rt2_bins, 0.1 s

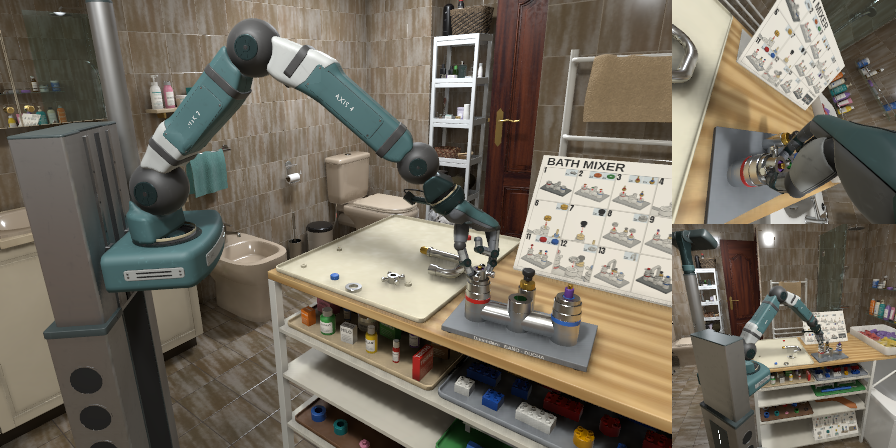R 679 -153 997, 2 -26 -96, 100 9 0, 12, tips 15 28 125, 15 65 125, 7 45 63. Base. Camera 358 -923 1359, 6 95 -31, 100 -8 -4

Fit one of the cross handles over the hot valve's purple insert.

0 128 128 128 133 128 122 255 128 128 128 128 128 128 128 128 128 128 128 128
